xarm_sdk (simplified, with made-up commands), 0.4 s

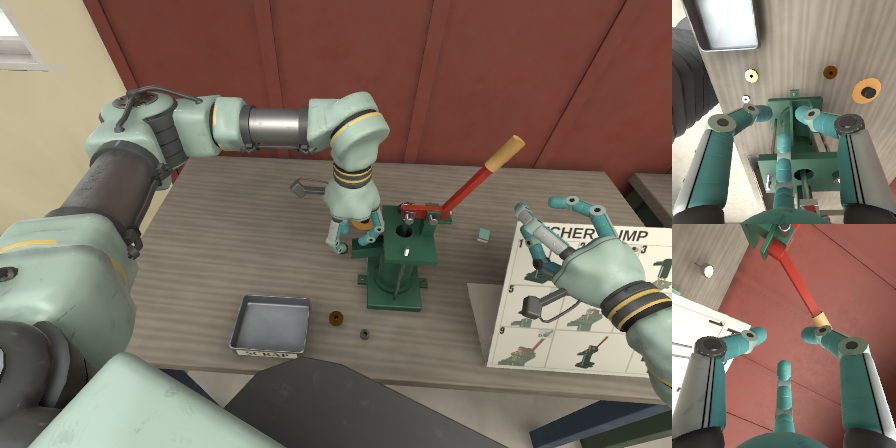R 531 -88 315, 77 63 -12, 9 7 99, 46, tips 0 -31 147, 27 16 147, -27 16 147. L 466 187 190, 0 0 -100, 65 76 0, 32, tips 0 24 146, 21 -12 146, -21 -12 146. Base. Head 26 48. Camera 97 35 674, 60 29 -75, 44 -90 0
right.set_servo_cartesian([531.0, -87.5, 314.9, 96.6, 0.0, 129.4])
right.set_gripper_position(276)
right.move_thumb(0.0, -31.1, 146.6)
right.move_index(26.8, 15.5, 146.9)
right.move_middle(-26.9, 15.5, 146.5)
left.set_servo_cartesian([465.6, 186.6, 190.0, -179.8, -0.1, 139.2])
left.set_gripper_position(192)
left.move_thumb(0.0, 23.7, 146.4)
left.move_index(21.1, -11.8, 146.5)
left.move_middle(-21.0, -12.2, 146.4)
base.move(0.0, 0.0, 0.0)
head.move(26.0, 48.0)

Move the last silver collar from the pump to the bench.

right.set_servo_cartesian([531.1, -87.5, 314.9, 96.6, 0.0, 129.4])
right.move_thumb(0.0, -31.2, 146.6)
right.move_index(26.2, 14.8, 146.8)
right.move_middle(-27.2, 15.2, 146.5)
left.set_servo_cartesian([560.3, 183.4, 227.6, -179.9, 0.0, 130.8])
left.set_gripper_position(193)
left.move_thumb(0.0, 23.6, 146.4)
left.move_index(21.0, -11.6, 146.5)
left.move_middle(-20.8, -12.4, 146.5)
base.move(0.1, 0.0, 0.0)
